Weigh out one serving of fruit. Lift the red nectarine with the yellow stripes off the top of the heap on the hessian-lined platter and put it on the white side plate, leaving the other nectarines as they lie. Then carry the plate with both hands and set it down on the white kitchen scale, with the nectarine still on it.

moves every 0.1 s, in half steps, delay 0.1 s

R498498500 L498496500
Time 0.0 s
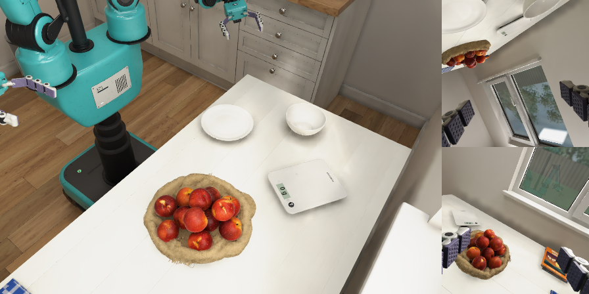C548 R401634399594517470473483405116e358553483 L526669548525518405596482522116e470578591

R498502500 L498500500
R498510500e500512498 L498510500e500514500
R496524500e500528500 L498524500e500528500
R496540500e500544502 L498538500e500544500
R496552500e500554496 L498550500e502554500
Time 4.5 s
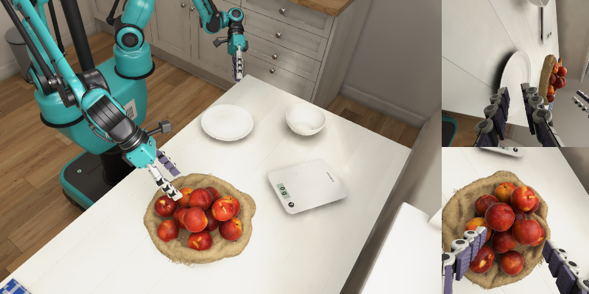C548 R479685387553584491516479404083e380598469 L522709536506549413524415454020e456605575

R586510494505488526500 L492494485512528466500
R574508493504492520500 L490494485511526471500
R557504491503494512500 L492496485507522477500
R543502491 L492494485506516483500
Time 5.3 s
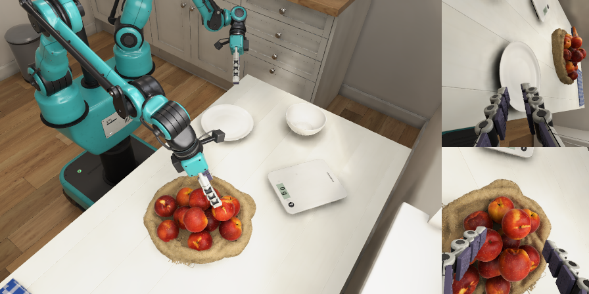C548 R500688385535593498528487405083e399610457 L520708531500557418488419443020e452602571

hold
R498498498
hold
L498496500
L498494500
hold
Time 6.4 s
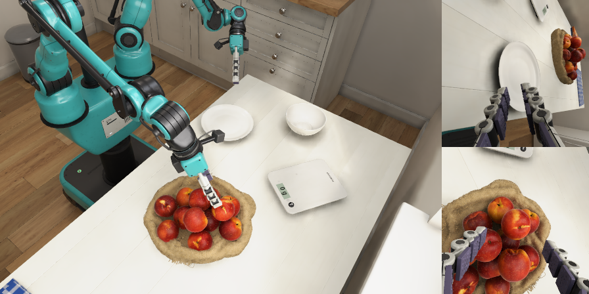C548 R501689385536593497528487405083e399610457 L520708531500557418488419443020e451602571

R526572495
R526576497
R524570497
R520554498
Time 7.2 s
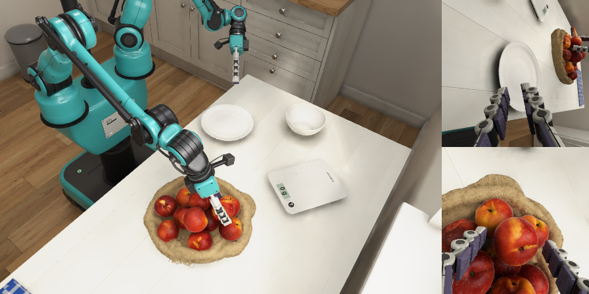C548 R508709384536593497528487405083e408618451 L520708531500557418488419443020e451602571

R498498500498500500473
hold
hold
hold
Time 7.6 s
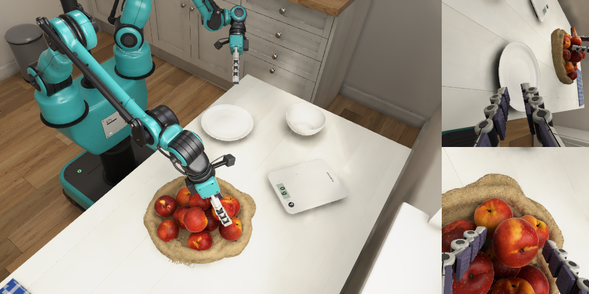C548 R508709384536593497528486405081e408618451 L520708531500557418488419443020e451602571

hold
hold
hold
hold
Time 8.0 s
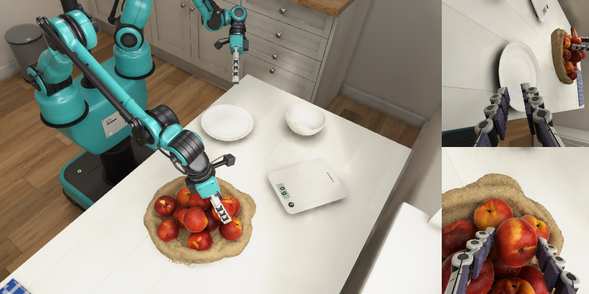C548 R508709384536593497528486405058e408618452 L520708531500557418488419443020e451602571

hold
R496496500
R496494500
hold
R496494498
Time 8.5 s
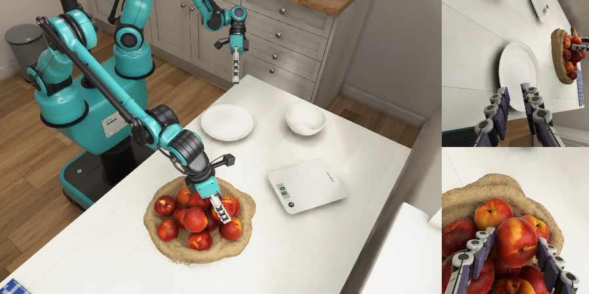C548 R508709384536593497528486405058e408618452 L520708531500557418488419443020e451602571

hold
hold
hold
R500476504
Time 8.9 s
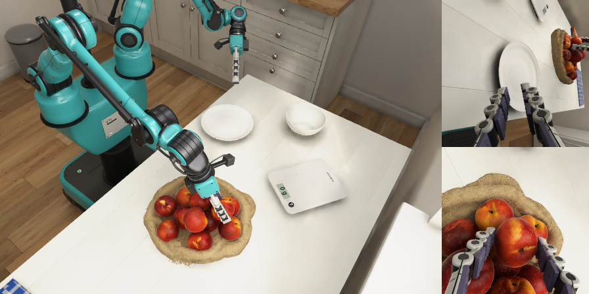C548 R508709384536593497528486405058e408618452 L520708531500557418488419443020e451602571

R503456512
R506434532
R507422556500496500500
R508422586500490500500
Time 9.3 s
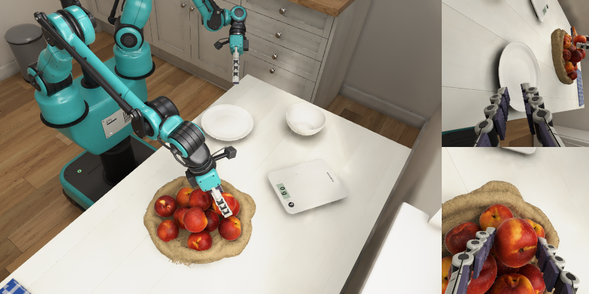C548 R508702386536593497528486405058e407616453 L520708531500557418488419443020e451602571

R509432610498484500500
R507448624498482500500
R506462632498482500500
R502476637500484500500
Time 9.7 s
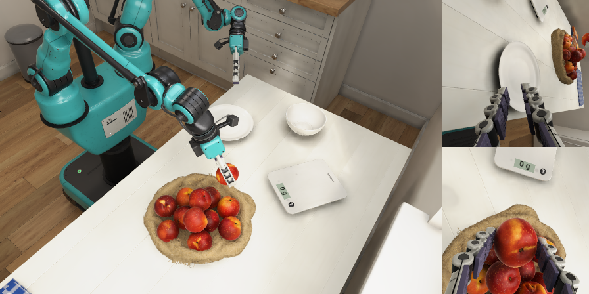C548 R510691405535594499536485408058e402609463 L520708531500557418488419443020e451602571

R502486639500484500500
R501494641500484500500
R502500639500484500500
R500508639500484500500
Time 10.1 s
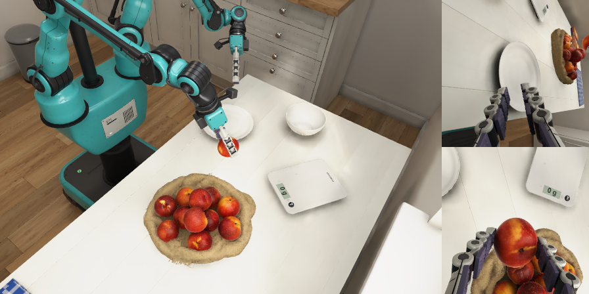C548 R511690429535594501544484412058e397603473 L520708531500557418488419443020e451602571

R500514637500484500500
R500520637500484500500
R500526635500484500500
R500534633500484500500
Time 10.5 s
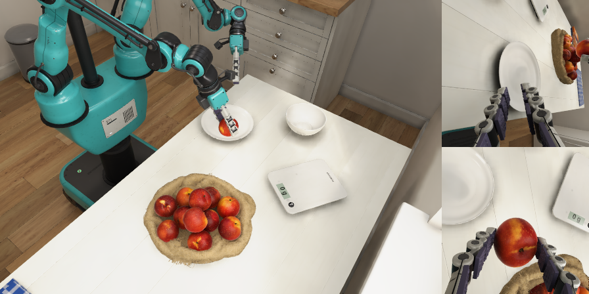C548 R511693452535594503552484416058e393600480 L520708531500557418488419443020e451602571

R499542631500484500500
R499552625500484500500
R498560621500484500500
R499570607500484500500
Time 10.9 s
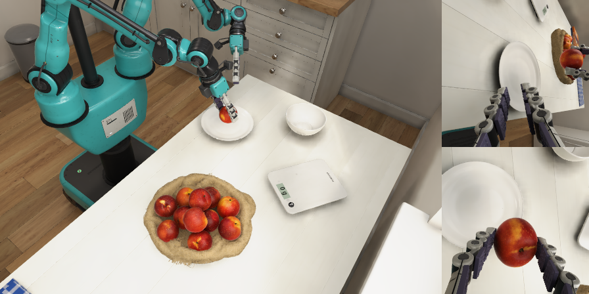C548 R511701475535594506560483422058e393600486 L520708531500557418488419443020e451602571

R497574591500488500500
R498574565500492500500
R497570545
R497558525
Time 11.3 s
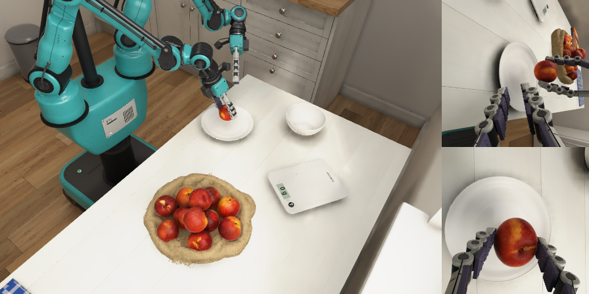C548 R511714489534594507565482426058e399602489 L520708531500557418488419443020e451602571

R495542513
R496522504
hold
R498500500
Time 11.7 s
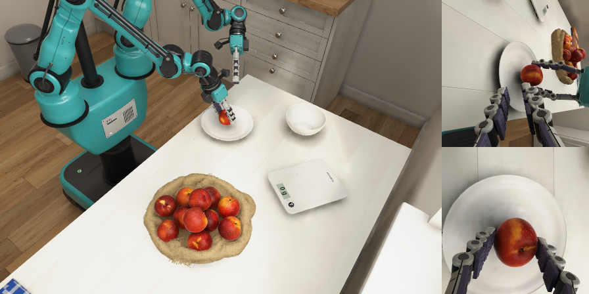C548 R511722492534594508565482426058e405605490 L520708531500557418488419443020e451602571

hold
hold
R498504498
R498510498500500500522
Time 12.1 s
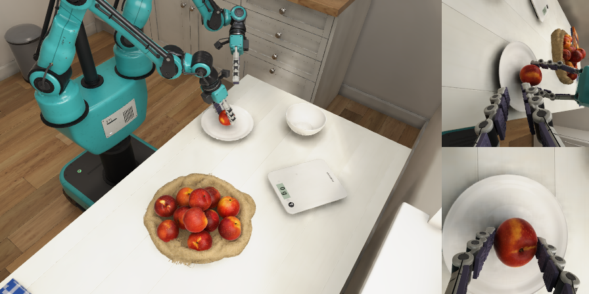C548 R511722492534594508565483426058e405605490 L520708531500557418488419443020e451602571

R498510498
hold
hold
R496494500
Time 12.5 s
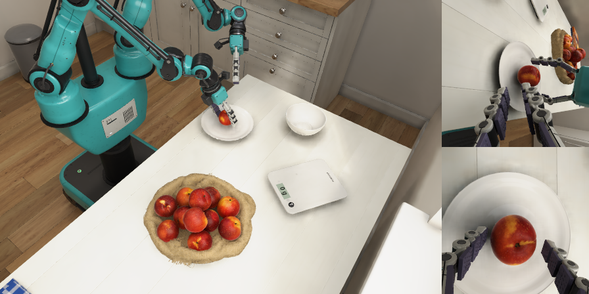C548 R511724492534594508565483426080e406606490 L520708531500557418488419443020e451602571

R490474499 L498500498
R479450496500498498500 L498506496
R466434488500490496500 L497510494
R459430479499482492500 L497512494502502500500
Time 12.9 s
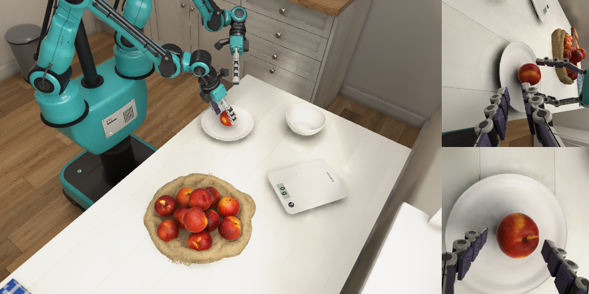C548 R509719491534594508565482427080e404604490 L520709530500557418488419443020e452602571

R454436471499472488500 L497514492
R454444467498464484500 L499518492
R451450463498460480500 L499520492502502498500
R449452462496458480500 L499520492502504498500
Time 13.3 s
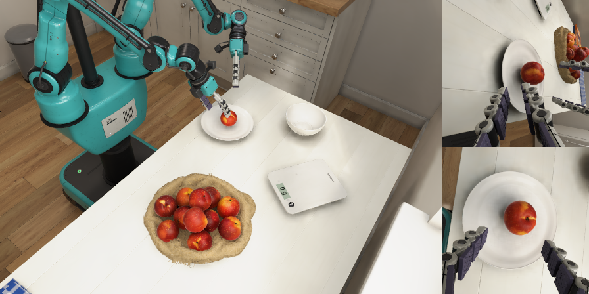C548 R502709487539591513576477439080e391598489 L520712529499558418487419443020e454604571

R451454463495460478500 L497520490
R456458467493460479495 L497520492
R465468474493462479500 L499518492502502500500
R474476481493462477484 L499516494
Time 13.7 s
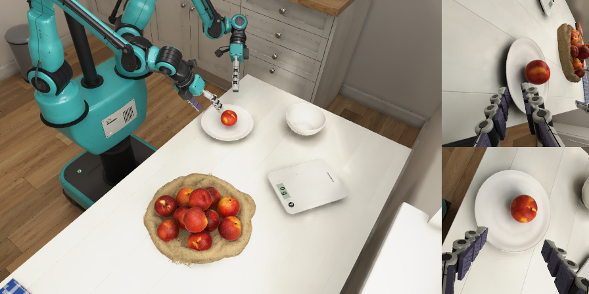C548 R494702480546586521584465459080e380595488 L520716528498558419486419443020e458606571

R482486486491462477500 L499514492
R489492489491462475490 L497514494
R491498491491462475500 L497512494500502500500
R493502491491464475489 L498510496
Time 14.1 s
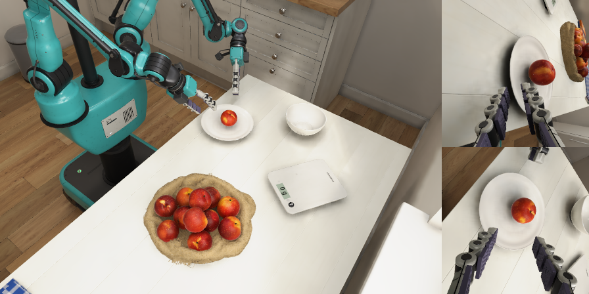C548 R491700478552581529585452480054e375594487 L520719527498559419485420442020e461607570

R493508493491466475500 L498506496
R495512493489466473488 L498504496
R495518491489466473500
R494524487489466471491 L498500498
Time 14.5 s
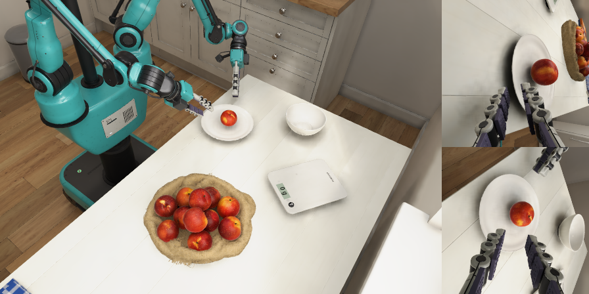C548 R491702477557574536579438501031e378595485 L520721526497559419485420442020e463609570

R489536477489468471500
R485546472487468471497
R482552466487468471500
R482554466487470471500
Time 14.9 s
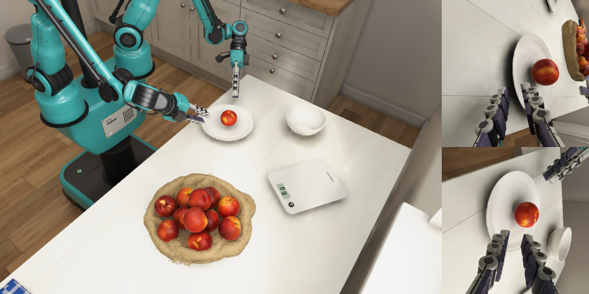C548 R489709473562566542565427519020e385597480 L520721526497559419485420442020e463609570

R484550470487472471500
R489544477487474471500
R494538487487478475500
R499532492490484481500
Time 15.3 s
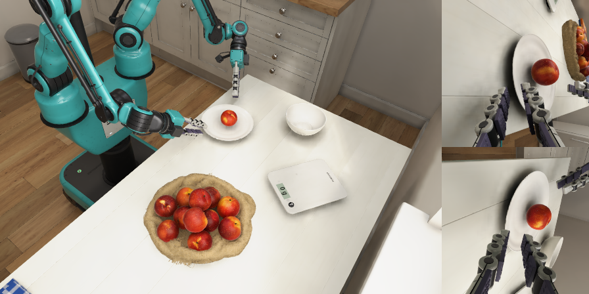C548 R487717468566558548547419535020e396604469 L520721526497559419485420442020e463609570

R500522496
R498510498498496496500
hold
hold
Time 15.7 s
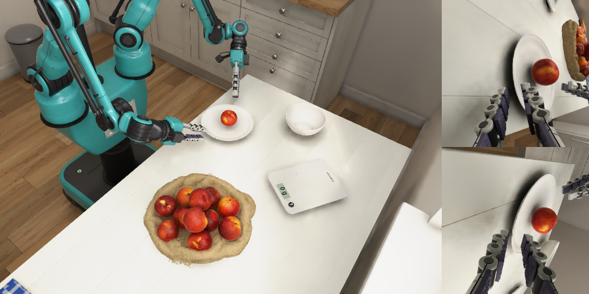C548 R488721468567555550539417540020e402608464 L520721526497559419485420442020e463609570

R498496500
R500498500 L498498498
R502506504 L495506495
R505514507 L495514489
R510520513 L494520483
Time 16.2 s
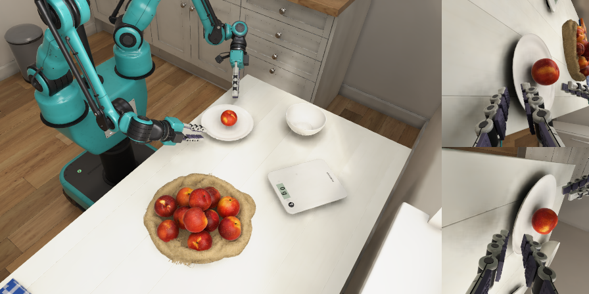C548 R488722468566556550539417540020e402608464 L520722526497559419485420442020e464609570

R512522517 L493522479
R516522520 L489520475
R519518522 L489518471
R521512522 L488512469
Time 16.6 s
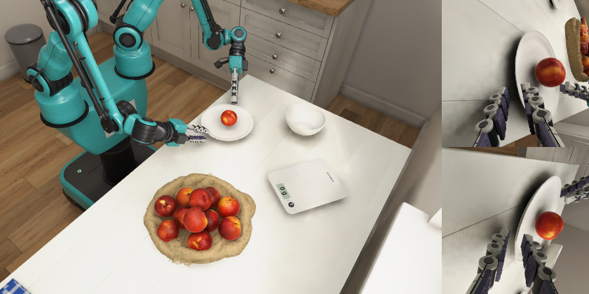C548 R491726471567556550539417540020e407611463 L519726522497559419485420442020e467612569

R521508524 L490508467
R518504520 L491504471
R516504516 L493502475
R509500511 L494500485
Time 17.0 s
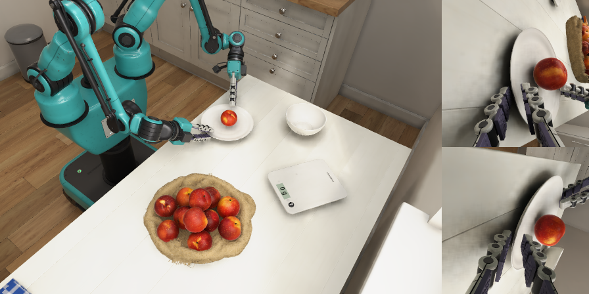C548 R494728475566556550539417540019e410613465 L518728517497559419485420442019e468613567

hold
hold
R500498502500500500480 L496498498500500500480
hold
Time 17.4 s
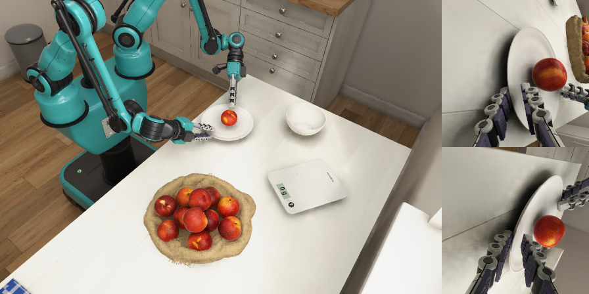C548 R495728475566556550540417540019e411614465 L518728515497559419485420442019e468613566

hold
hold
hold
R498492500 L498490498
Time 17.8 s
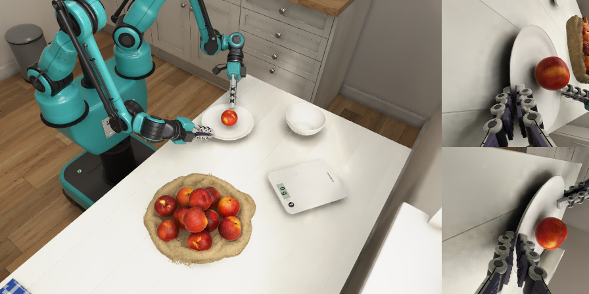C548 R495729475566556550540417540004e411614465 L518729516497559419485420442004e469613566

R498486500 L498486498
R498478500 L498478498
R496470500 L496470498
R496466502 L496466498
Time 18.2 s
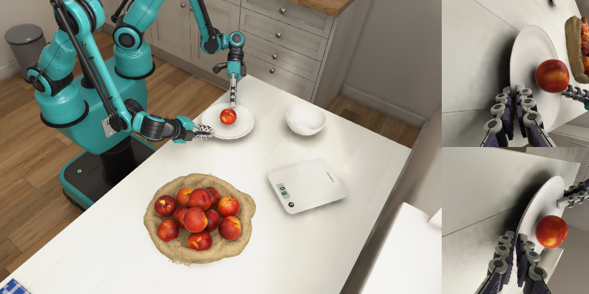C548 R495727475566556550540417540004e410613466 L518727515497559419485420442004e468612566

R496466500 L496466498
R498470500 L498470498
R498476500 L498476498
hold
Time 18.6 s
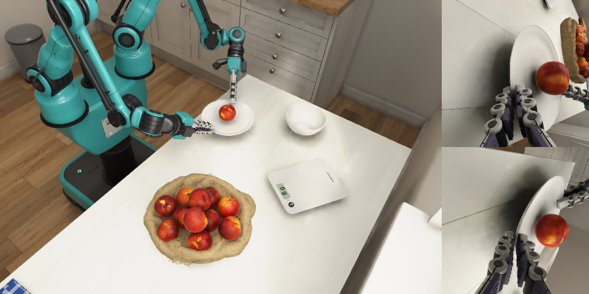C548 R495722475566556550540418540004e406609468 L518722515497559419485420442004e463609566

hold
hold
hold
R504494496 L503494492
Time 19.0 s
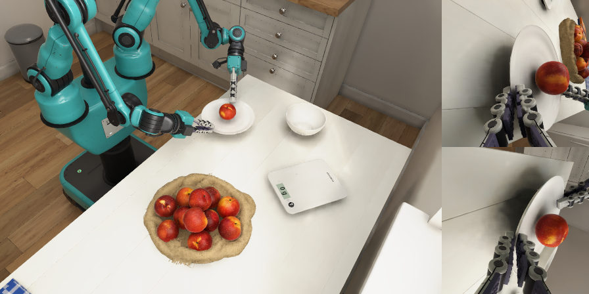C548 R495721475566556550540417539004e405609469 L518721515497559419485420442004e462608565

R511494487 L508494485
R517492476 L519492474
R524492467500500498500 L526492463
R531490458 L533490452500502500500
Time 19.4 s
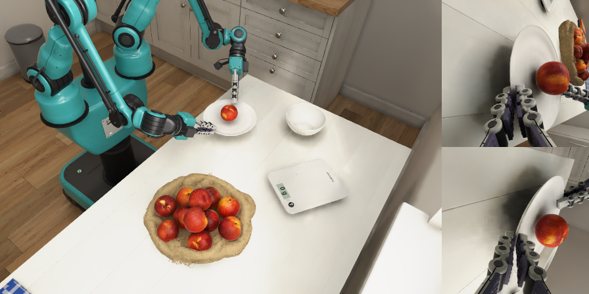C548 R498721473566556550540417540004e405609468 L520721513497559419485420442004e463608565

R538490449500502498500 L540490443500502500500
R545488438 L548488432500504498500
R550488430500504498500 L555488423
R557488423 L561488416500504498500
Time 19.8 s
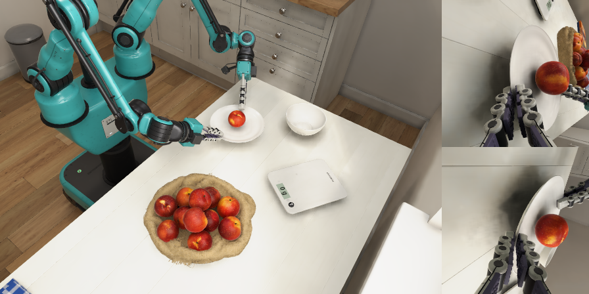C548 R504720464567556549541417539004e407611465 L527720503495559419484420442004e465610561

R559488421500504498500 L564488414500504500500
R563486420 L568488413500504500500
R565486422500504496500 L569486415
R567488422 L571488417500504498500
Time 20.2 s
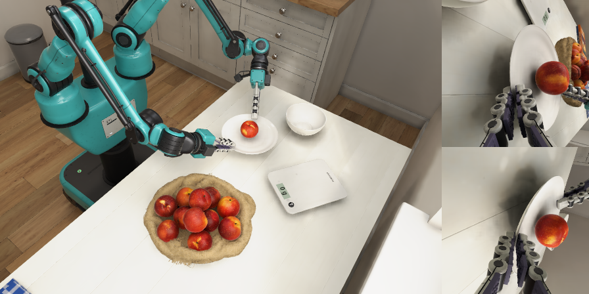C548 R515719450568556548542417538004e410615460 L539719489493559420483420443004e469614555

R567488424500504496500 L571488417
R569490423 L573490419
R572490425 L575490421500502500500
R576492427498502498500 L577492422500502500500
